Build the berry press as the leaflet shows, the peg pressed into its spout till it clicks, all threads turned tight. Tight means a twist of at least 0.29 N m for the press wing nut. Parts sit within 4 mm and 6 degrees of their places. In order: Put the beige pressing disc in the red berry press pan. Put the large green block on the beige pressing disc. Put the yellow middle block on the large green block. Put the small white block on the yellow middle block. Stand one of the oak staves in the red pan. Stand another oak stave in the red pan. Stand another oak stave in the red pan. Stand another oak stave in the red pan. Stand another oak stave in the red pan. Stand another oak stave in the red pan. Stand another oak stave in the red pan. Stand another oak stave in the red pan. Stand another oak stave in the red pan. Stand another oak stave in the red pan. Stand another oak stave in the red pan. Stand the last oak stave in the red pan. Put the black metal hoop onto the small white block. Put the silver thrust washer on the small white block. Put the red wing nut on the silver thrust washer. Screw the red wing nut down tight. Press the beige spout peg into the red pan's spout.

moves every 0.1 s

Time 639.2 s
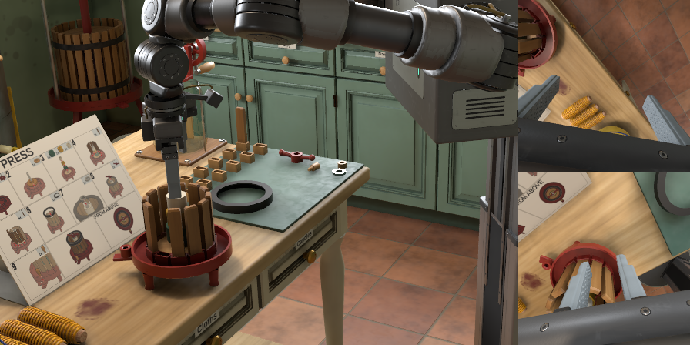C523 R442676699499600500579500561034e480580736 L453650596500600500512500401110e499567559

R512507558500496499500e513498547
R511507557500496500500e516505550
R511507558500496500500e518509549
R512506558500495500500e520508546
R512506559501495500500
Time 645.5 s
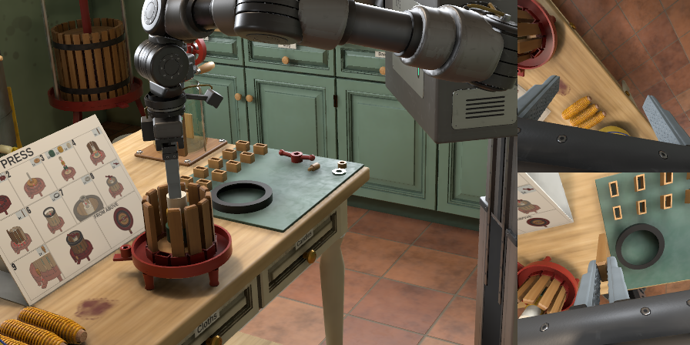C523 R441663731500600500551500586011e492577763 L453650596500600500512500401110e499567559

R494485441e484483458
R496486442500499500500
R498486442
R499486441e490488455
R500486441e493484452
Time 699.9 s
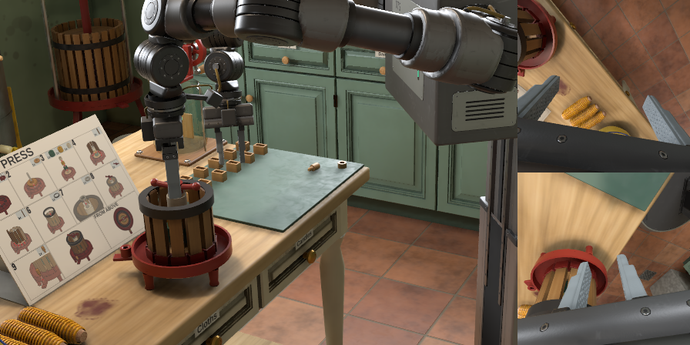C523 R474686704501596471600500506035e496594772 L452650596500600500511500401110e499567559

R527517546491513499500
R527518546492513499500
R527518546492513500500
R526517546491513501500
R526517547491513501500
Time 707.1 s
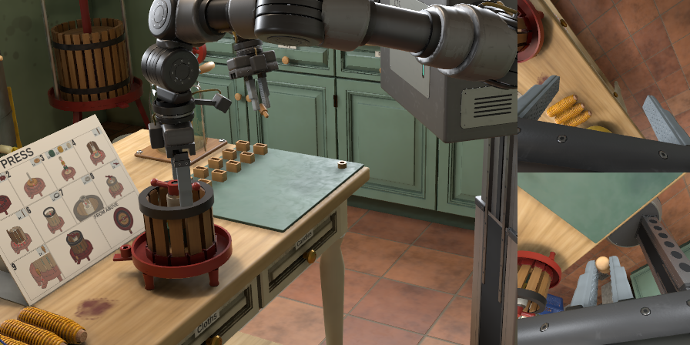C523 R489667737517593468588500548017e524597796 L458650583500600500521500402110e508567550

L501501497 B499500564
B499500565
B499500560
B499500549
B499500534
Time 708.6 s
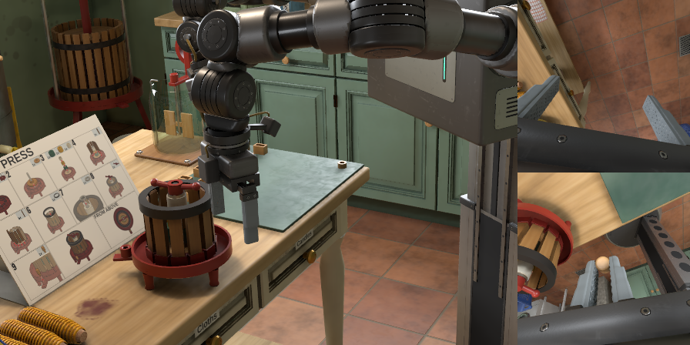C523 R471667708524593474573500569017e490597774 L480650550500600500545500411110e537567531

R496501500502493502500e493494494
R489504498503488504500e487491487
R482506497504484505500e481489481
R480508497504482506500e481491479
R480508497504482507500e483492479
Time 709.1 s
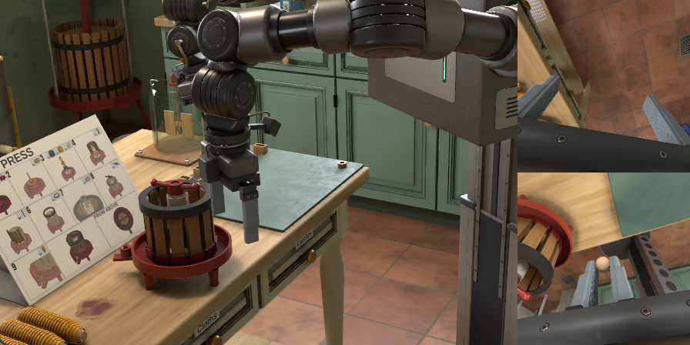C523 R465669707523596484556500583017e483594767 L480650550500600500545500411110e537567531

R482508497504482507500e484491481
R482507497503482507500e486487480
R482507496502481508500e488485481
R482508495502481508500e490489485
R482507494502482508500
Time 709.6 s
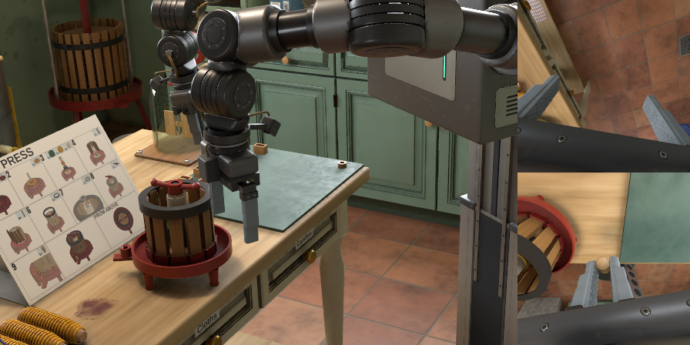C523 R455673706514599496526500596017e475588758 L480650550500600500545500411110e536567531

R482507494501482508500
R483506494500482508500
R483508494500482508500
R483508492500481508500
R483507491499481508500
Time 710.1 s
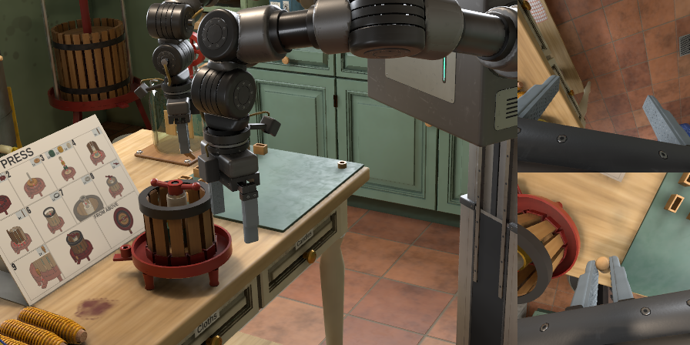C523 R446677703502600500494500600017e472588753 L480650550500600500545500411110e537567531

R483507490498481508500
R484507491498482508500
R485507490498482507500
R485507489497482507500
R484507488496481507500
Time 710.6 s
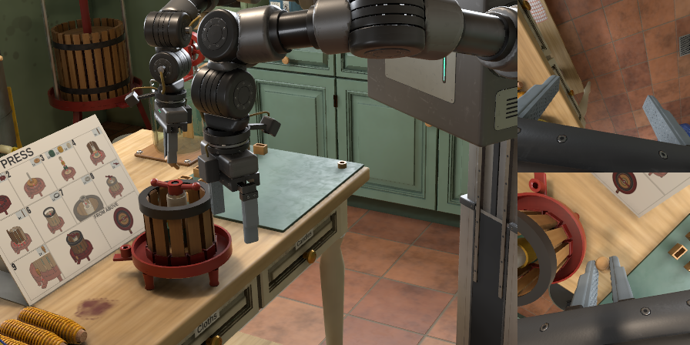C523 R437681698489599495462500593017e471590751 L480650550500600500545500411110e537567531

R485507488496481507500
R485507488496482507500
R486507488495482506500e501503502
R486507487494481506500
R487506486494481506500
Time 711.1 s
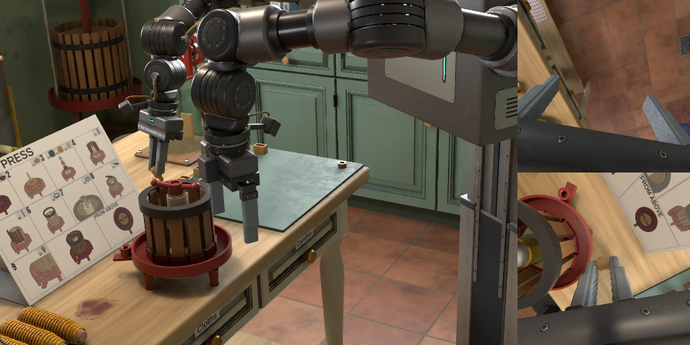C523 R429684692482597483434500575017e471592752 L480650550500600500545500411110e537567531

R487507485494482505500
R488507485494482505500
R488507484493481505500
R489506484493481504500
R489506484493482503500
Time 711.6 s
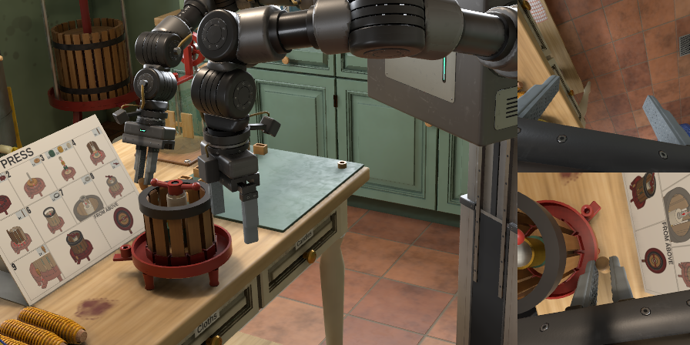C523 R423688685481593467413500550017e470596751 L480650550500600500545500411110e537567531

R490507484493482503500
R490507483493482503500
R491507483492481502500
R492506482492481502500
R492506483492482501500
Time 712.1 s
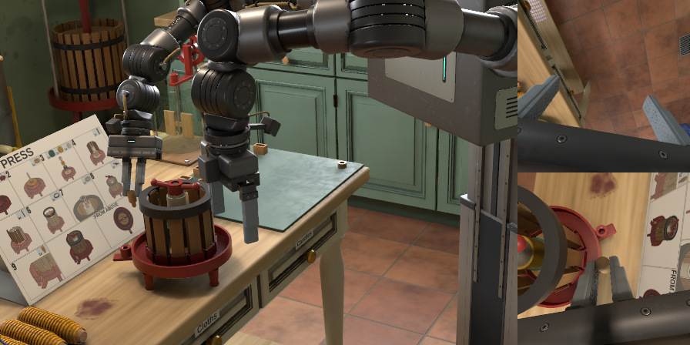C523 R418692677491587451402500519017e467600745 L480650550500600500545500411110e537567531

R492506482492482501500
R492507482493481500500
R493507482493482500500
R494507482493482499500
R494507483493483499500
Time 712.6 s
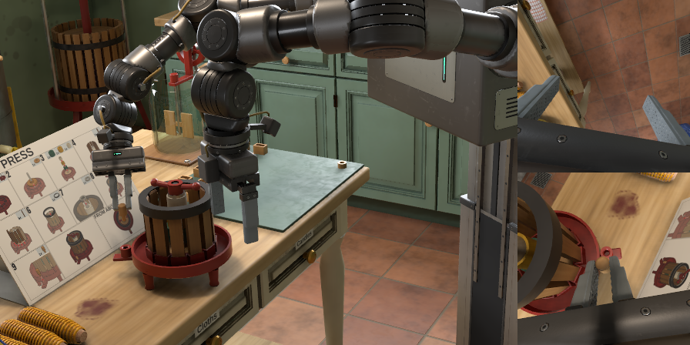C523 R413695668508580440401500487017e461606731 L480650550500600500545500411110e537567531

R495506484493484498500
R496505487495487499500
R498503491497491499500
R499501495
R500500498499499500500
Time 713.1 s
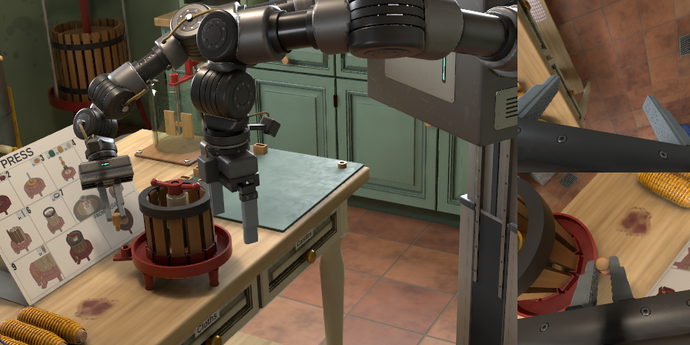C523 R411697662522575437405500467017e459612716 L480650550500600500545500411110e537567531

hold
hold
hold
R503506498
R507512497
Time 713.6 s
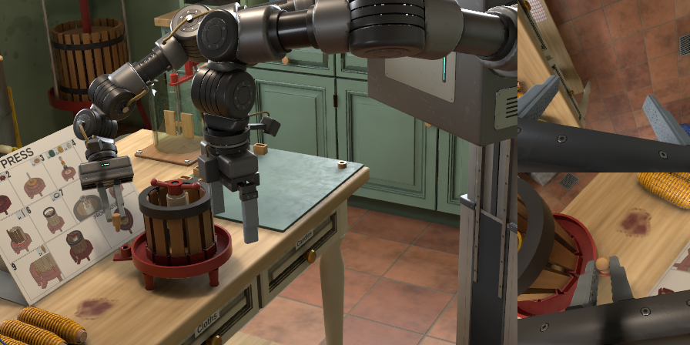C523 R411698662522574437405500467017e459613716 L480650550500600500545500411110e537567531

R508515496501499500500
R507514496501500501500
R505512497
R502510499
R500508500
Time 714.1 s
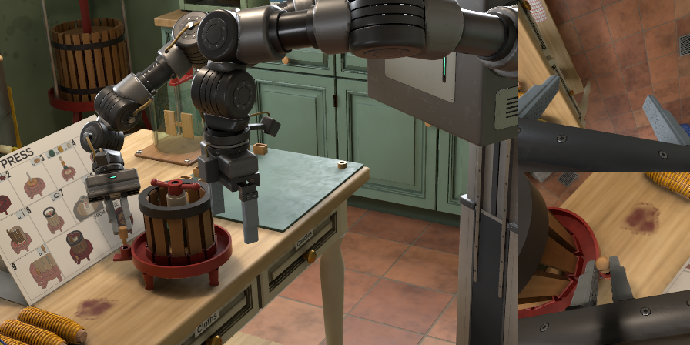C523 R414705660521575437406499467017e459617715 L480650550500600500545500411110e537567531

R501509500
R501509500
R500508500
R500508500
R500510500
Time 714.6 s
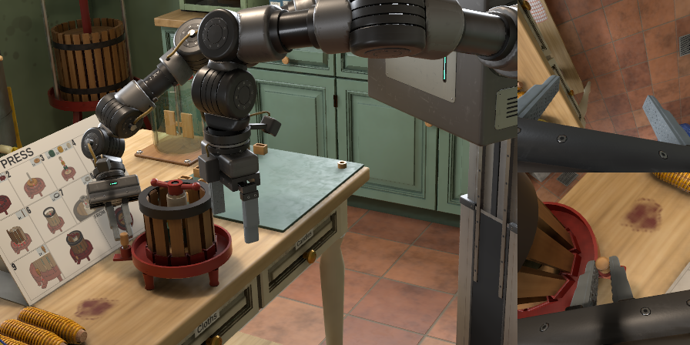C523 R414708660521575437406499467017e460620713 L480650550500600500545500411110e537567531

R500511500
R500512500
hold
hold
R500507500
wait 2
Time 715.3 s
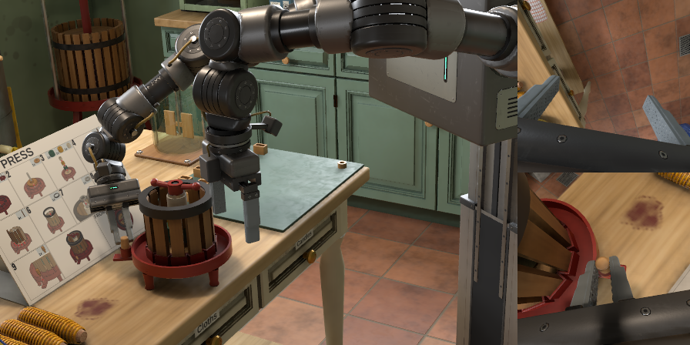C523 R414710660521574436406499467017e460623711 L481650550500600500545500411110e537567531

R500502500
R500499500
R500498500
hold
hold
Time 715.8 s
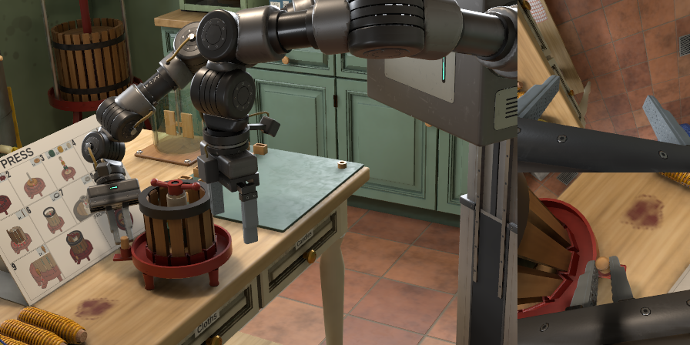C523 R414710660521575437406500467017e460621712 L480650550500600500545500411110e537567531

hold
R500499500500500500519
hold
hold
hold
hold
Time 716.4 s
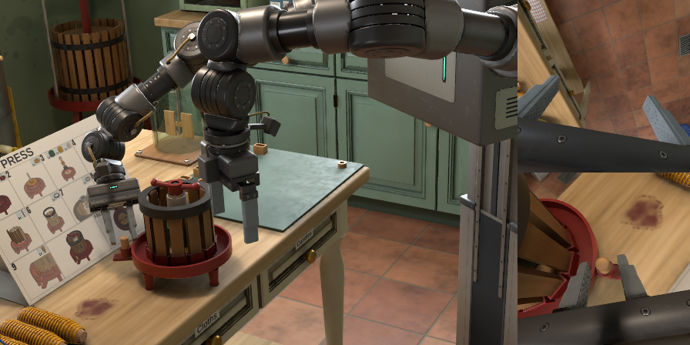C523 R414710660521575437406499467036e460621712 L480650550500600500545500411110e537567531

hold
R500499501
R499492503
R497482507
R492472515504500502500
R488466522508499503500
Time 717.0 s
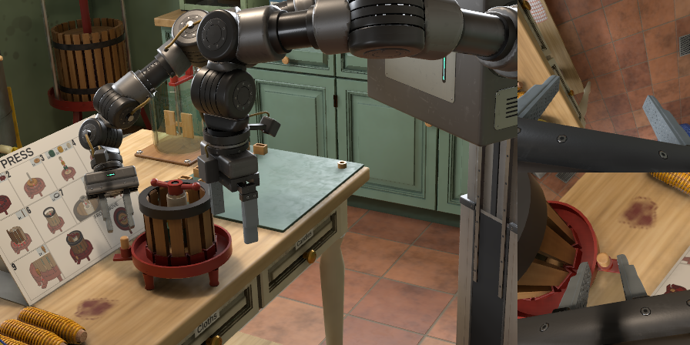C523 R412702664520577440406499467036e459615716 L480650550500600500545500411110e537567531

R484463527511499505500
R484467526512500505500
R486474521510500504500
R490483515507500502500
R495491508504500501500
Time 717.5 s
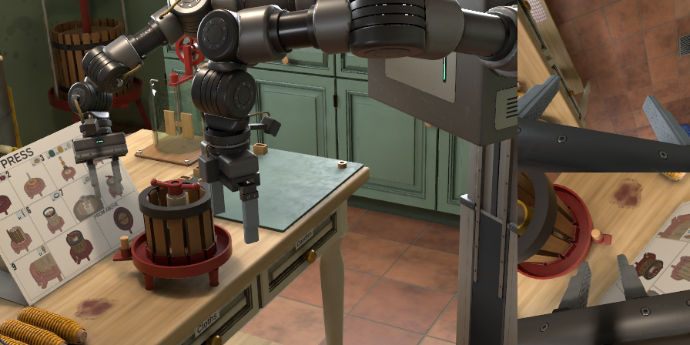C523 R406689675516587453406499467036e458599718 L480650550500600500545500411110e537567531

hold
hold
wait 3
R500500499
hold
hold
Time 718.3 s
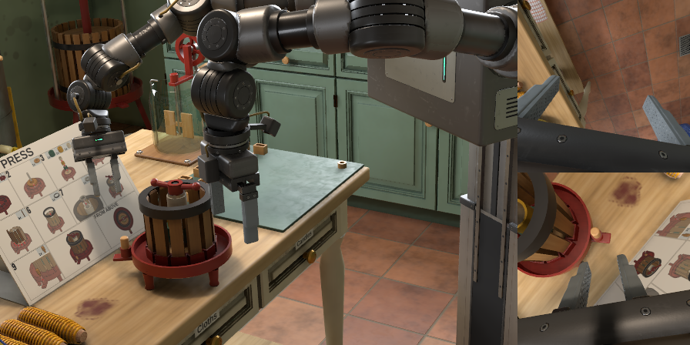C523 R406689675515587454406499467036e457598718 L480650550500600500545500411110e537567531

hold
hold
hold
hold
hold
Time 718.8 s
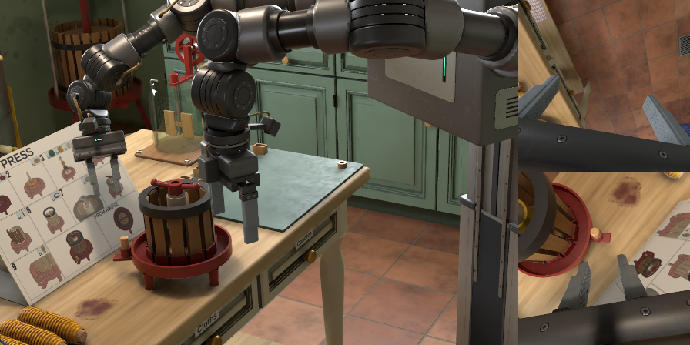C523 R406689675515587454406499467036e457598717 L480650550500600500545500411110e537567531

hold
hold
hold
hold
hold
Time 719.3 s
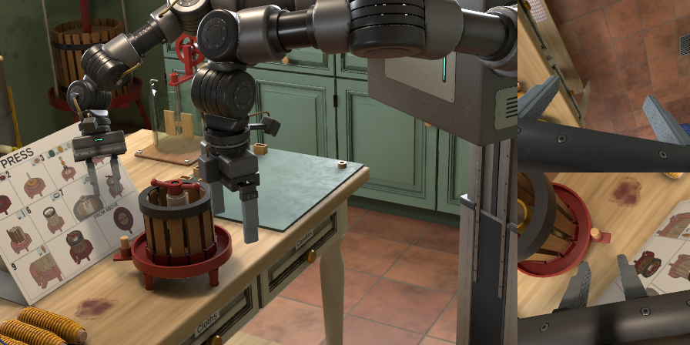C523 R406689675515587454406499467036e457598717 L480650550500600500545500411110e537567531

done
